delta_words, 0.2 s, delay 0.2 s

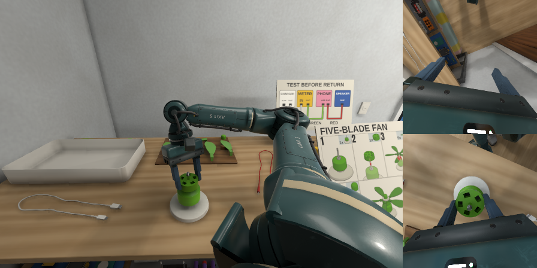R -39 322 374, 14 97 -20, -82 0 -58, 59. L -484 139 10, 0 100 0, -57 0 -82, 110. Base. Head -55 24. Camera 426, 0 41 91, 100 0 0

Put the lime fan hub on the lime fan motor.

R down 4 tipaway 0 open 17 L right 0 B500500500 E501500
